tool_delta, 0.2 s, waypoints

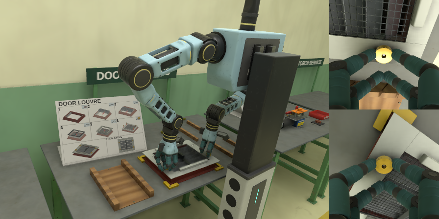R 261 627 1108, -7 100 3, -40 0 -92, 18, tips 19 -17 130, 19 17 130, -19 6 127, -19 -6 127. L 54 626 946, -6 100 -6, 65 -1 -76, 18, tips 19 17 131, 19 -18 131, -19 -7 128, -19 6 128. Base. Camera 685, 3 35 94, 100 -9 0

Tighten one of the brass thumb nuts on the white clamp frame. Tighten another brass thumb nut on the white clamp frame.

R502490500506499571485t500513495i500480492m500491496r500509496 L503490500507500578485t500492497i500510497m500499500r500499500 B500500500
